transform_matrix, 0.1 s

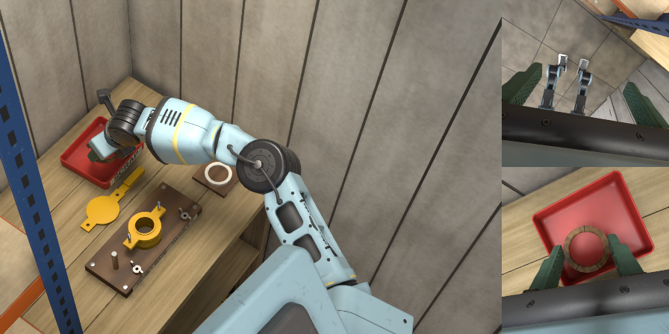R 649 -641 904, 40 -24 -88, -52 -85 -1, 59. L 431 -40 1074, 0 0 -100, 0 -100 0, 110. Base. Camera 238 244 2231, 5 -57 -82, -97 -21 8
right matrix: 0.751 -0.525 0.401 0.649 -0.466 -0.851 -0.241 -0.641 0.468 -0.006 -0.884 0.904; gripper: 0.059
left matrix: 1.000 0.000 0.001 0.431 0.000 -1.000 0.000 -0.040 0.001 0.000 -1.000 1.074; gripper: 0.110
base: 0.000 0.000 0.000

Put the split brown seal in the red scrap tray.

right matrix: 0.723 -0.567 0.395 0.653 -0.500 -0.824 -0.267 -0.647 0.477 -0.004 -0.879 0.898; gripper: 0.053
left matrix: 1.000 0.000 0.001 0.430 0.000 -1.000 0.000 -0.040 0.001 0.000 -1.000 1.075
